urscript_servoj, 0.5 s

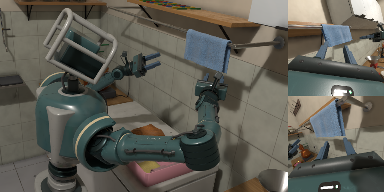R joints 135 61 -125 116 137 16 152, 548 -152 559, 75 64 18, 64 -76 2, 46. L joints 37 50 -17 123 72 -11 150, 494 165 551, 61 -64 46, -45 -76 -46, 49. Torso joints 502. Base. Camera -292 -929 927, 51 77 -39, 85 -53 8
servoj([2.3509, 1.0633, -2.1890, 2.0161, 2.3855, 0.2768, 2.6576]) # right
rq_move(149) # right
servoj([0.6471, 0.8667, -0.2986, 2.1491, 1.2607, -0.1856, 2.6221]) # left
rq_move(142) # left
set_torso([0.502])
set_base([0.000, 0.000, 0.0000])

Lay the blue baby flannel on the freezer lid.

servoj([2.3375, 1.0285, -2.1771, 1.9867, 2.3882, 0.2835, 2.6682]) # right
servoj([0.6890, 0.5950, -0.1707, 2.1045, 1.1011, -0.5411, 2.7910]) # left
set_base([0.000, 0.000, 0.0001])
